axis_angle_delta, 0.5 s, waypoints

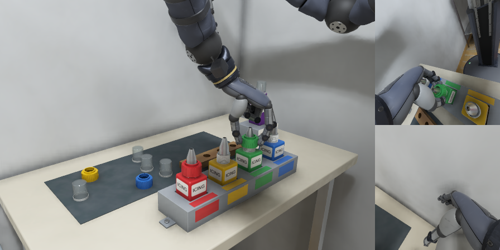R 681 -190 314, 0 0 -100, 100 0 0, 96, tips 15 -12 123, 21 106 124, 4 106 125, -13 107 122, -28 104 102. L 387 -48 108, 0 -1 -100, 67 74 -1, 29, tips 16 -22 124, 25 -66 126, 7 -68 125, -10 -43 56, -22 -42 51. Camera 21 504 374, 67 -66 -34, -70 -72 0

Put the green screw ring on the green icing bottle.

right position: 0.0 0.0 0.0
left position: 0.2 0.1 -0.1; rotation: 0.01 0.00 -1.00 31.1; gripper: 1.5; thumb: 0.1 -2.0 -0.5; index: -0.2 1.1 -0.3; middle: 0.0 0.8 -0.2; ring: 0.0 0.1 0.0; little: 0.1 0.1 0.0
